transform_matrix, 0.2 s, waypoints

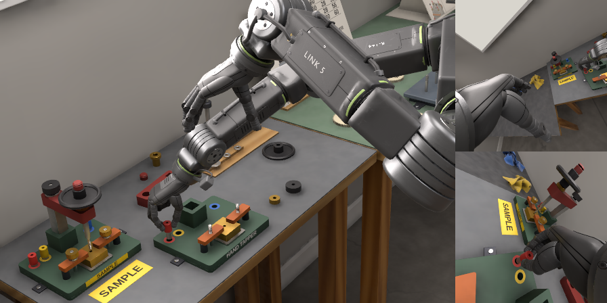R 672 38 62, 0 1 -100, 93 38 0, 11, tips 14 27 104, 20 51 106, 5 50 106, -9 36 47, -18 35 43. L 441 311 472, 0 0 -100, -100 0 0, 81, tips 13 10 103, 18 -89 104, 3 -90 105, -11 -90 102, -24 -88 86. Base. Camera 135 1287 1010, 26 -83 -50, -96 -26 -7
right matrix: -0.380 0.925 0.001 0.672 0.925 0.380 0.008 0.038 0.007 0.004 -1.000 0.062; gripper: 0.011; thumb: 0.014 0.027 0.104; index: 0.020 0.051 0.106; middle: 0.005 0.050 0.106; ring: -0.009 0.036 0.047; little: -0.018 0.035 0.043
left matrix: 0.002 -1.000 -0.003 0.441 -1.000 -0.002 0.000 0.311 0.000 0.003 -1.000 0.472; gripper: 0.081; thumb: 0.013 0.010 0.103; index: 0.018 -0.089 0.104; middle: 0.003 -0.090 0.105; ring: -0.011 -0.090 0.102; little: -0.024 -0.088 0.086
base: 0.000 0.000 0.000

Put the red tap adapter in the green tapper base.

right matrix: -0.380 0.925 -0.004 0.672 0.925 0.380 0.031 0.038 0.030 0.008 -1.000 0.060; gripper: 0.000; thumb: 0.015 0.037 0.101; index: 0.019 0.044 0.104; middle: 0.005 0.046 0.104; ring: -0.009 0.036 0.046; little: -0.018 0.034 0.043
left matrix: 0.001 -1.000 -0.003 0.441 -1.000 -0.001 0.000 0.311 0.000 0.003 -1.000 0.472
